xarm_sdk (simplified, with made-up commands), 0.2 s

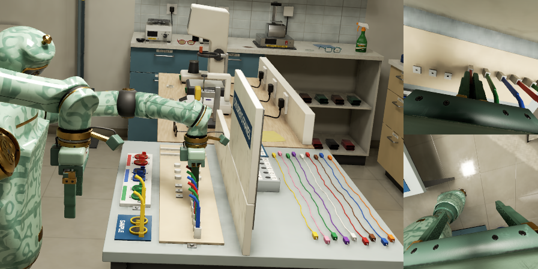R 286 -379 227, 0 0 -100, 0 -100 0, 110. L 568 177 63, 3 -1 -100, 1 -100 1, 7. Base. Camera 439 -1661 751, 7 96 -28, 100 -6 6
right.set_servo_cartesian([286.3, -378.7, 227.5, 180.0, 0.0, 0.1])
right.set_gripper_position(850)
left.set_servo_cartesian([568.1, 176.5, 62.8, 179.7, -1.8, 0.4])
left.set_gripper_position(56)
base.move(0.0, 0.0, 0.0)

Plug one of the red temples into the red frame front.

right.set_servo_cartesian([286.3, -378.7, 227.5, 180.0, -0.1, 0.1])
left.set_servo_cartesian([567.5, 176.7, 62.3, 179.7, -1.9, 0.4])
left.set_gripper_position(0)
base.move(0.0, -0.1, 0.0)
